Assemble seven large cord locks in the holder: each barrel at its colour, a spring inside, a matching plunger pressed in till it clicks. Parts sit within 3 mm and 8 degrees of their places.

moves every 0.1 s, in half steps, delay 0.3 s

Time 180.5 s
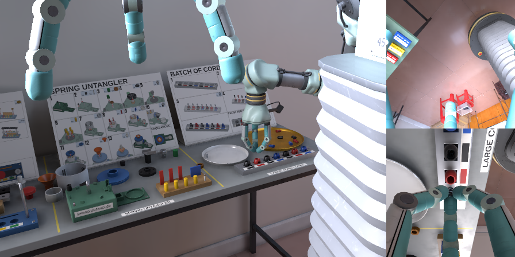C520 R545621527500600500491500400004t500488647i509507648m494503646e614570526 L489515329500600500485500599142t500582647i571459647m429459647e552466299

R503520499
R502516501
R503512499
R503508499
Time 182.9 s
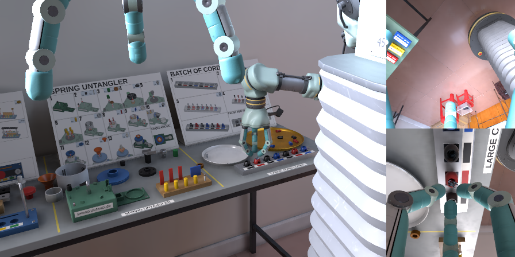C520 R544624527500600500488500401017t500484647i515509647m486508647e614572524 L489515329500600500485500599142t500582647i571459647m429459647e552466299

R466496519500594500500e459500511
R460496523500608500500e454500511
R458498526500616500500e453500510
R455498527500622500500e451500509
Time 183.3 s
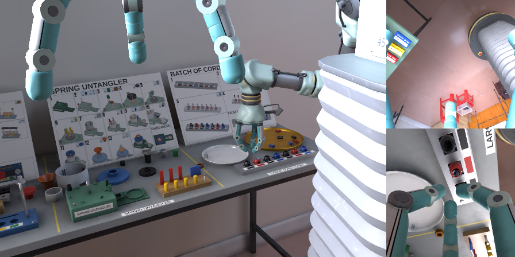C520 R541622529500600500460500408016t500484647i514508647m486508647e611571526 L489515329500600500485500599142t500582647i571459647m429459647e552466299

R455496527500624500500e449498508
R455496527499624502500e450500507
R456496525499622502500e449500504
R456496525500622500500e448500501
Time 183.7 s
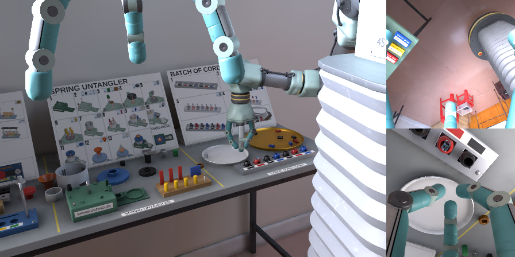C520 R533622533500600500411500454016t500484647i514508647m486508647e603571528 L488515329500600500485500599142t500582647i571459647m429459647e552466299

R456496525500624500500e446498500
R455496527500624500500e445498498
R455498527500624500500e446500496
R455496527500624500500e445500495
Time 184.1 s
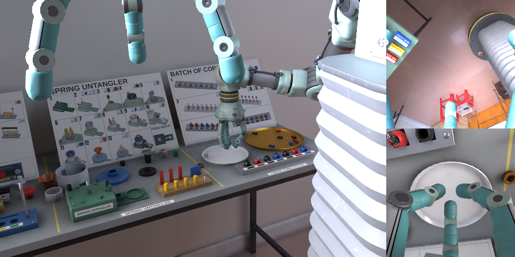C520 R524622539500600500407500536016t500484647i514508647m486508647e595571529 L489515329500600500485500599142t500582647i571459647m429459647e552466299

R456496525500622500500e445500493
R459496524502616501500e446498491
R463496522502606501500e450498489
R469496518502590501500e456498490
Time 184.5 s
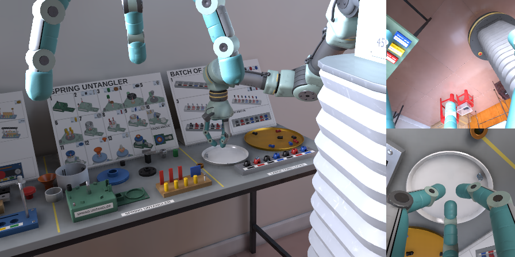C520 R517622543500600499449501586016t500484647i514508647m486508647e585571529 L488515329500600500485500599142t500582647i571459647m429459647e552466299

R476496513499572502500e462500490
R482496509499550502500
R488496505500532500500
R496496503502516501500
